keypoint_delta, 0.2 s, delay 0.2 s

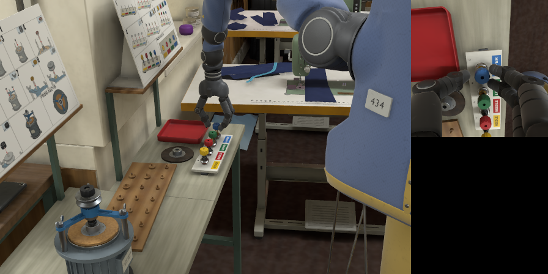R 2 854 1858, 1 100 1, 93 0 -36, 33, tips 0 -29 177, 15 27 178, -15 27 178. Base. Camera 936, -2 44 90, 100 4 0

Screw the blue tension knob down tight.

R501500498502501457498501543t500500500i500500500m500500500 B500500500
